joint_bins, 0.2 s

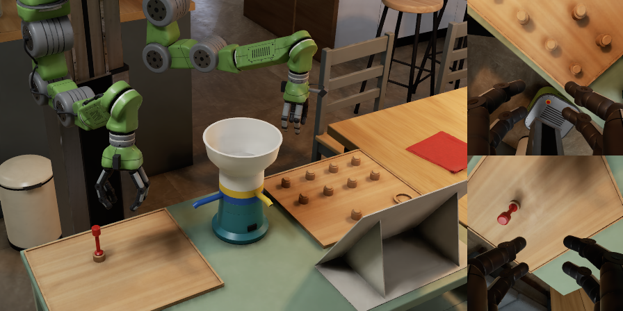R joints 5 -9 89 43 110 148 70, 542 -271 211, 15 -16 -98, 76 65 1, 44, tips 18 -30 146, 18 30 147, -18 30 146, -18 -30 146. L joints 23 -7 97 22 121 147 -142, 494 368 182, 0 0 -100, 49 -87 0, 46, tips 18 31 147, 18 -31 147, -18 -30 146, -18 30 146. Torso joints 657. Base. Camera 1677 -914 1144, -64 56 -53, 65 76 2

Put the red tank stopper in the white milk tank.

143 94 127 165 140 116 111 90 128 128 128 128 128 128 128 128 128 128 128 128 128 129 128 128 125 132 125 93 128 128 128 128 128 128 128 128 128 128 128 128 125 128 128 128
